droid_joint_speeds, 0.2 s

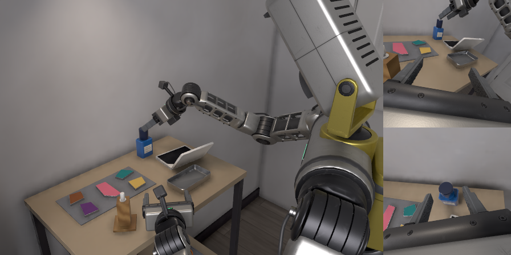R joints 53 31 -32 87 -151 75 26, 658 -254 133, 76 0 -65, 1 -100 0, 62. L joints 11 36 -30 122 66 -31 154, 434 33 83, 53 -83 -17, -84 -54 0, 95. Torso joints 312. Base. Camera 76 648 627, 38 -82 -43, -91 -42 0

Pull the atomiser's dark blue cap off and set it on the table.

[-0.02, -0.15, -0.09, -0.46, -0.10, -0.39, -0.09, 0.49, 0.00, 0.00, 0.00, 0.00, 0.00, 0.00, 0.00, 0.14, 0.000, 0.000, 0.000, 0.00]
